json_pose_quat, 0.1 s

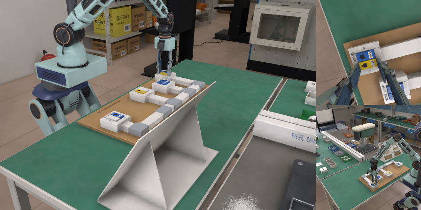R 321 377 74, 1 1 -100, 100 0 1, 48. Base. Camera 1078 -928 613, -46 76 -45, 85 53 2
{"arm": {"position": [0.321, 0.377, 0.074], "rotation": [0.000, 0.706, 0.708, 0.004], "gripper": 0.048}, "base": [0.000, 0.000, 0.000]}

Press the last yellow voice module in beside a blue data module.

{"arm": {"position": [0.322, 0.378, 0.077], "rotation": [0.001, 0.706, 0.708, 0.003], "gripper": 0.070}}
